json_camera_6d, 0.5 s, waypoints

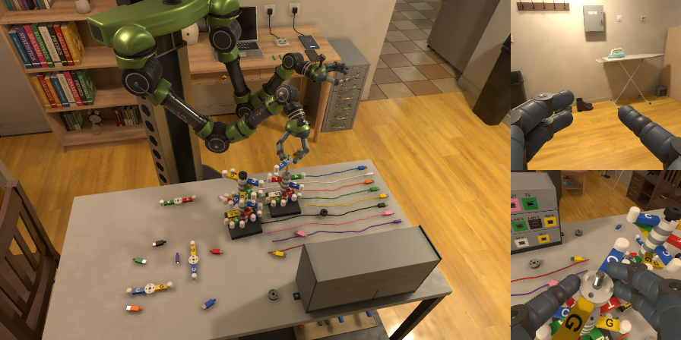R 119 -43 1186, -29 93 -22, -95 -30 -3, 27, tips 0 -23 145, 12 19 146, -12 23 147. L 384 -407 1438, 100 7 0, -6 81 -59, 43, tips 0 31 145, 12 -30 146, -12 -30 146. Base. Camera 1837, 2 -70 -72
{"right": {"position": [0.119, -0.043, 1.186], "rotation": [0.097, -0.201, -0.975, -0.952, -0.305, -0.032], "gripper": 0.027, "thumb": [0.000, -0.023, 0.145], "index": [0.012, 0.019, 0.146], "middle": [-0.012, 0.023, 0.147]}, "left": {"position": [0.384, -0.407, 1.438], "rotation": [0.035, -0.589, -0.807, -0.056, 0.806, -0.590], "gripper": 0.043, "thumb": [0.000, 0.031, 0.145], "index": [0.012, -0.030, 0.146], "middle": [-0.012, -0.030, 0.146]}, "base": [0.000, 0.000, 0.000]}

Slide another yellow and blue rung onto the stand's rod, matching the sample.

{"right": {"position": [0.118, 0.000, 1.230], "rotation": [0.098, -0.201, -0.975, -0.952, -0.304, -0.033], "gripper": 0.012, "thumb": [0.000, -0.021, 0.145], "index": [0.012, 0.018, 0.146], "middle": [-0.012, 0.018, 0.146]}, "left": {"position": [0.384, -0.407, 1.438], "rotation": [0.033, -0.589, -0.808, -0.056, 0.806, -0.590], "gripper": 0.044, "thumb": [0.000, 0.031, 0.145], "index": [0.012, -0.029, 0.146], "middle": [-0.012, -0.029, 0.146]}, "base": [0.000, 0.000, 0.000]}
